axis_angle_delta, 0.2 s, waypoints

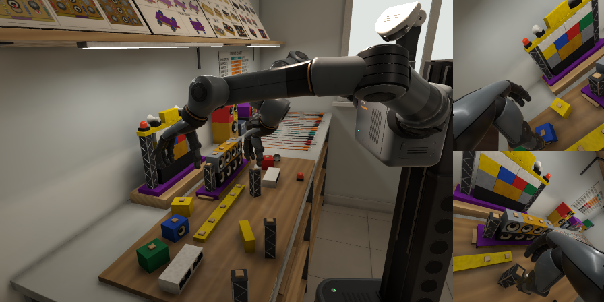R 522 59 154, -1 0 -100, 46 -89 0, 43, tips 17 17 124, 26 76 125, 6 77 125, -15 77 121. L 723 252 228, 0 0 -100, -94 34 0, 73, tips 17 -2 124, 28 -91 125, 6 -91 125, -17 -91 121. Base. Camera 540 950 508, 8 -94 -34, -100 -7 -5

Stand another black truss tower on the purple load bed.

right position: 0.0 -0.1 -0.6; rotation: 0.58 -0.60 -0.55 0.3; gripper: 4.3; thumb: 0.0 0.0 0.0; index: 0.0 0.1 0.0; middle: 0.0 0.0 0.0; ring: 0.0 0.0 0.0
left position: 0.0 -0.1 0.0; rotation: 0.97 0.06 0.23 0.1; gripper: 7.2; thumb: 0.0 0.0 0.0; index: 0.0 0.0 0.0; middle: 0.0 0.0 0.0; ring: 0.0 0.0 0.0
base: 0.0 0.0 0.0
